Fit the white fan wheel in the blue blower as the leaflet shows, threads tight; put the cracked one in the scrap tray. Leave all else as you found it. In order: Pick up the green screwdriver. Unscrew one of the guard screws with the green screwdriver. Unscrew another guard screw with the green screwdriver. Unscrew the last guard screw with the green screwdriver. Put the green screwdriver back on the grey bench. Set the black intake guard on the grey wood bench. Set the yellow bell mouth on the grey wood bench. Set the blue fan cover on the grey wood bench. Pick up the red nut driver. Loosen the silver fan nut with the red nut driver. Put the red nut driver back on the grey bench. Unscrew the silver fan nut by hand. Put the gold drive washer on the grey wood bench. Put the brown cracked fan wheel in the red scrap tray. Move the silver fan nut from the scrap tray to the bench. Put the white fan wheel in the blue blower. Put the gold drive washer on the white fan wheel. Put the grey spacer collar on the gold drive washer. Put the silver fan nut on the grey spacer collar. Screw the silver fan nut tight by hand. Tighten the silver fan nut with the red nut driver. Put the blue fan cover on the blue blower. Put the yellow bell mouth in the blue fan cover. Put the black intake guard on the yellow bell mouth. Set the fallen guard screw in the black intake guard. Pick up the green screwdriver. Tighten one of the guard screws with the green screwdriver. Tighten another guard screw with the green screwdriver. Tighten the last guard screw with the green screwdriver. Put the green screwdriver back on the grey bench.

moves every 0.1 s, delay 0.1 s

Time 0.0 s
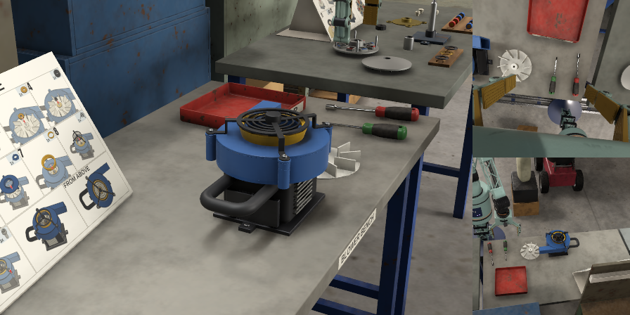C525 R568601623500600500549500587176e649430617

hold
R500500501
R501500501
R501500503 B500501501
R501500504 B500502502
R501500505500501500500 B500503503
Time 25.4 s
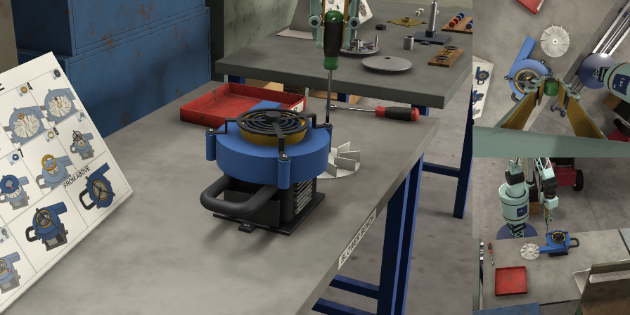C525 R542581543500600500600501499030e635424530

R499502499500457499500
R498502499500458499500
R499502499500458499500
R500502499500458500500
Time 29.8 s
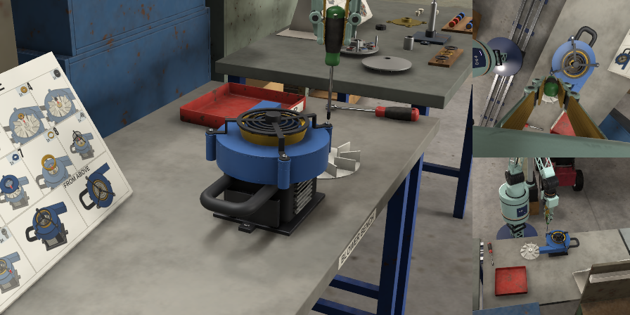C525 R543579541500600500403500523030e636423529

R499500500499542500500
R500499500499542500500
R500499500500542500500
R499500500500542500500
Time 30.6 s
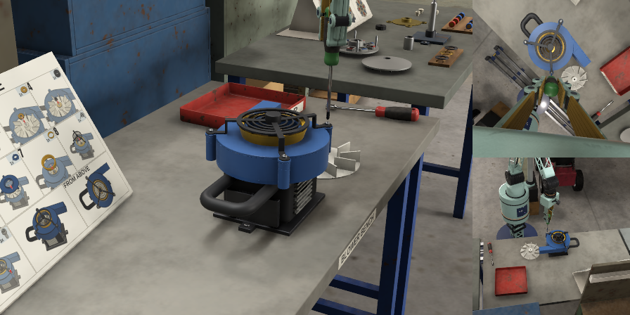C525 R542579541500600500489500599030e636423529

R500500501500542500500
R500500501500542500500
R500500500500542500500
R500500500500542500500
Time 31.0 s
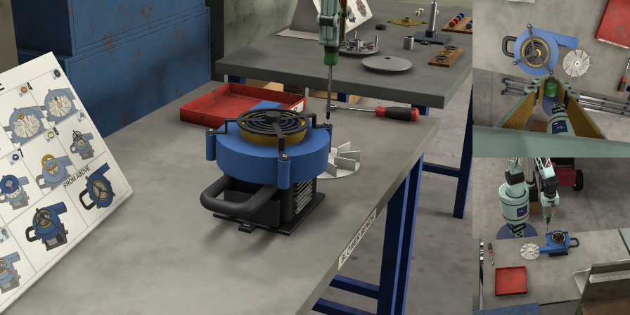C525 R542579542500600500549500587030e636423529

R500499500500542500500
R500499501500542500500
R500500501500542500500
R500500501500542500500
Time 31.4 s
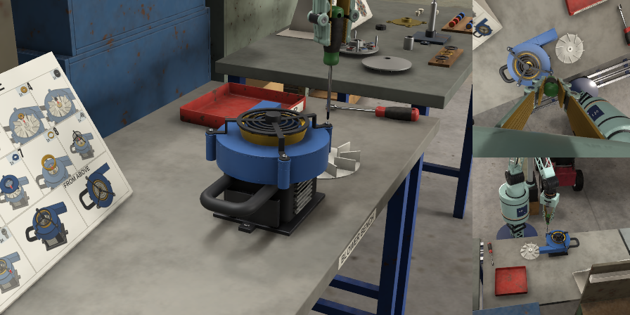C525 R542579542500600500590500543030e636423529

R500501501500542500500
R501503500500542500500
R501507500500542500500
R500508500500534500500
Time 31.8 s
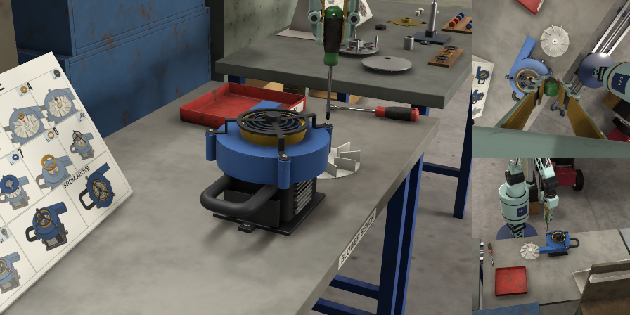C525 R542580542500600500599500483030e635424530

R500505500500504500500
R500503500500474500500
R500503500500460500500
R500503500500457500500
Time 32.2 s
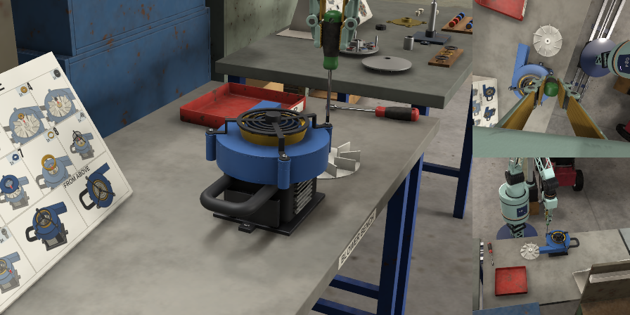C525 R542581542500600500596500472030e634424530

R500503499500456500500
R500503499500457500500
R500502499500457500500
R500502499499457500500
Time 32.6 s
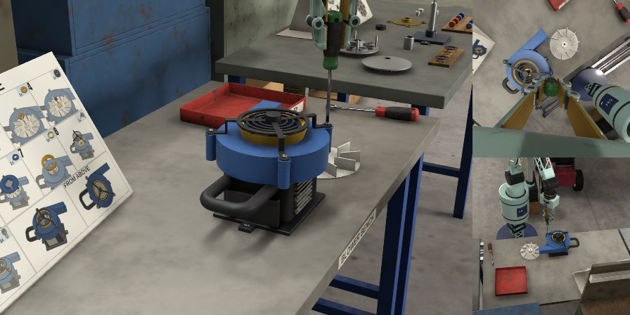C525 R542581542500600500595500532030e634424530

R500502499499456500500
R501502499500456500500
R501502499500456500500
R501502499500457500500
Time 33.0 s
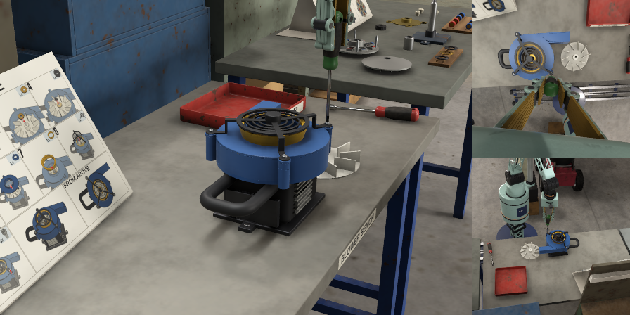C525 R542581542500600500559500581030e634424530

R500502499500457499500
R500502499500457499500
R501502500500456500500
R502502500499456500500
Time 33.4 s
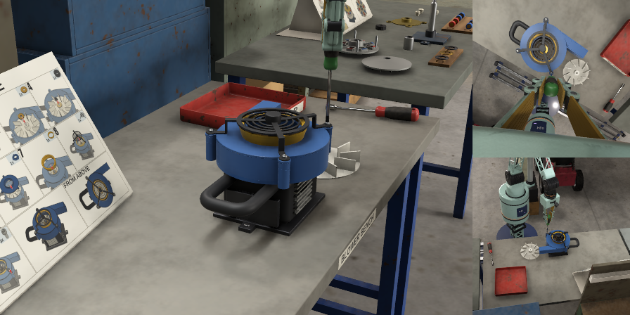C525 R542581542500600500501500600030e634424529

R502502500500456500500
R501502499500457499500
R501502500501457499500
R501502500500457499500
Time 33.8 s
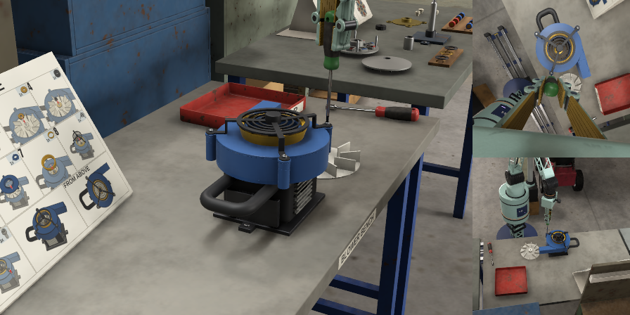C525 R542581541499600500443499582030e635424529

R501502500500457499500
R501502500500457499500
R501502500501456499500
R501502501500456499500
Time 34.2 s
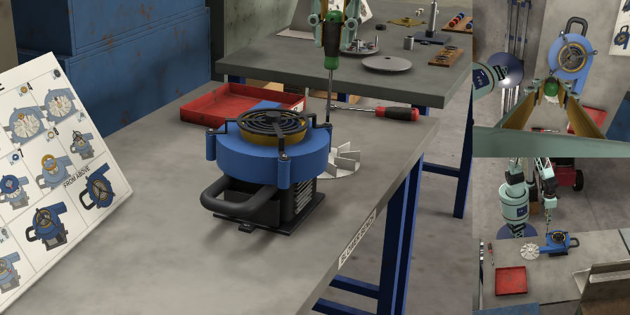C525 R542581542499600500406499535030e635424530

R500502501500457499500
R500502501500457499500
R500502500501456500500
R501502501501456500500
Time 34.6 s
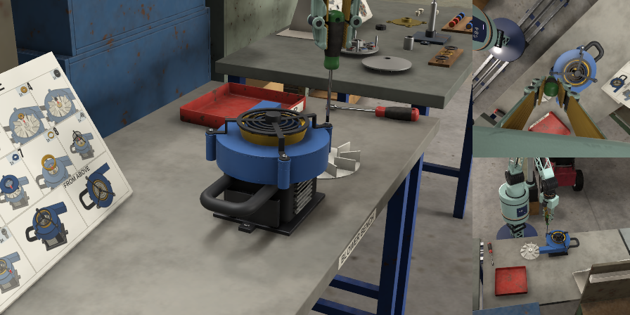C525 R542581542500600499403500474030e635424530

R500502501500457500500
R500502501500457500500
R500502500501457500500
R500502500501462500500
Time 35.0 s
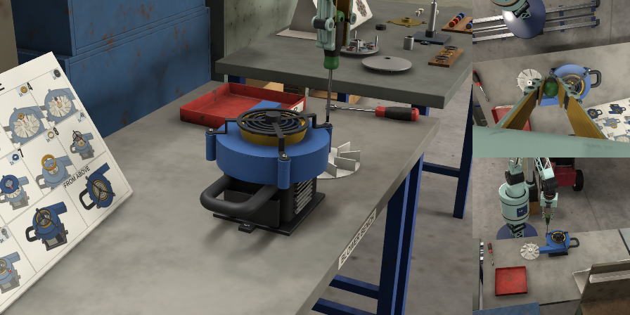C525 R542581542500600499436499423030e635424530

R500502501500477500500
R500502501
hold
hold
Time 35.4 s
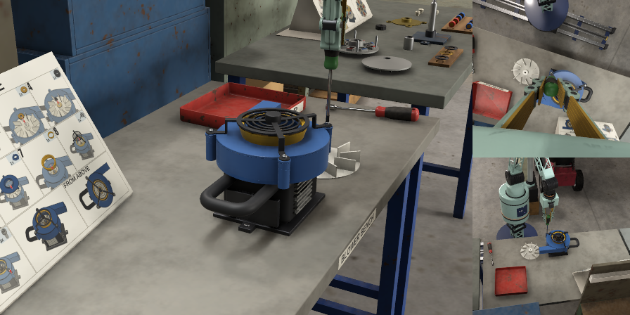C525 R542581542500600499466499406030e635424530

R500497500
R500492500500502500500
R500492500500516500500
R500497500500532500500
